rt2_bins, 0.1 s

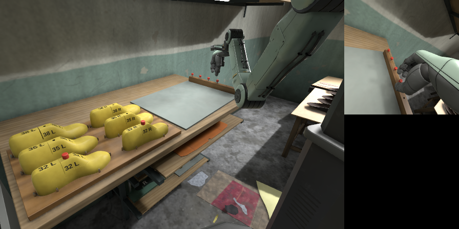R 716 -152 137, 12 -3 -99, 96 -23 13, 28, tips 19 32 149, 31 79 150, 8 80 150, -13 48 80. Base. Camera -256 448 444, 83 -28 -48, -31 -95 2

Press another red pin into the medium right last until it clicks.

0 134 118 123 128 127 126 192 128 128 128 128 128 128 128 128 128 128 128 128 128 128 128
